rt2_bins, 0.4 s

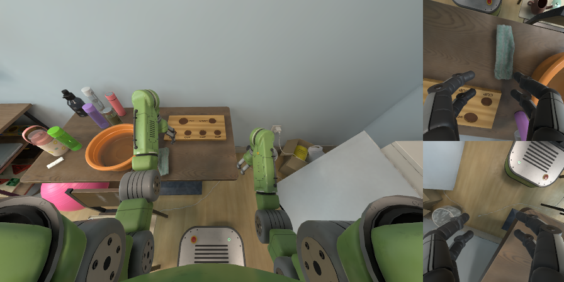R 454 -204 787, 0 0 -100, -44 90 0, 81, tips 18 -50 147, 18 47 147, -18 47 147, -18 -47 147. L 545 247 902, 0 1 -100, -19 98 1, 67, tips 18 42 146, 18 -41 146, -18 -41 147, -18 41 147. Base. Head 0 53. Camera 107 0 1488, 60 0 -80, 0 -100 0

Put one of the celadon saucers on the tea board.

0 129 205 129 128 127 173 105 128 134 127 128 130 128 128 130 128 128 126 128 130 127 132 128 128 126 99 128 128 128 128 128 128 128 128 128 128 128 128 128 128 128 128 128
